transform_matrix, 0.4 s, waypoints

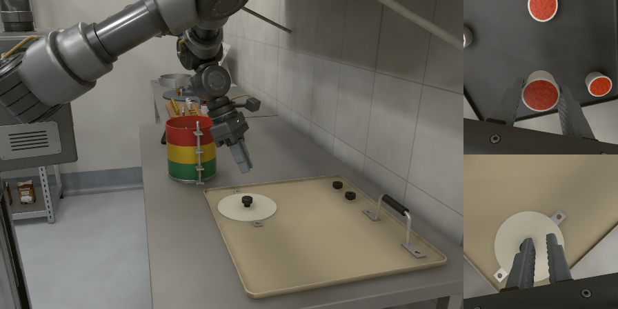R 496 -264 136, 31 -26 -92, -66 -75 0, 16. L 632 415 120, 0 0 -100, 66 -76 0, 41. Base. Camera 133 -1055 484, 36 87 -35, 92 -38 0
right matrix: 0.686 -0.661 0.305 0.496 -0.606 -0.751 -0.263 -0.264 0.403 -0.004 -0.915 0.136; gripper: 0.016
left matrix: 0.755 0.655 0.001 0.632 0.655 -0.755 0.004 0.415 0.004 -0.002 -1.000 0.120; gripper: 0.041
base: 0.000 0.000 0.000

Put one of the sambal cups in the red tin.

right matrix: 0.686 -0.660 0.305 0.497 -0.606 -0.751 -0.263 -0.264 0.403 -0.005 -0.915 0.135
left matrix: 0.755 0.655 -0.002 0.606 0.655 -0.755 0.005 0.340 0.001 -0.005 -1.000 0.169; gripper: 0.039
